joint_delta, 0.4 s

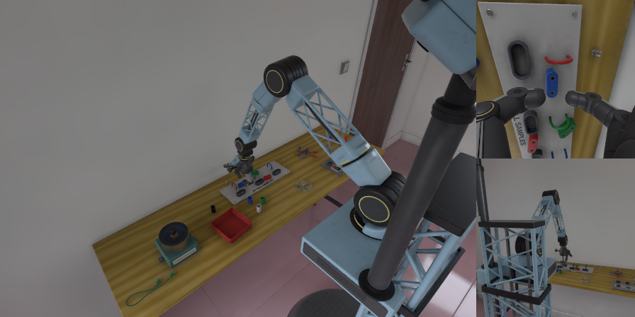R joints -5 50 -4 104 5 15 2, 771 13 55, 20 -2 -98, 98 -7 20, 27, tips 0 -26 158, 30 125 157, 0 24 160, -30 125 157. Torso joints 587. Base. Camera -171 717 1051, 65 -48 -59, -62 -79 -5

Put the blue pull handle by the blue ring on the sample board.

R508524508496497480491499t500500500i500500500m500500500r500500500 B500500500
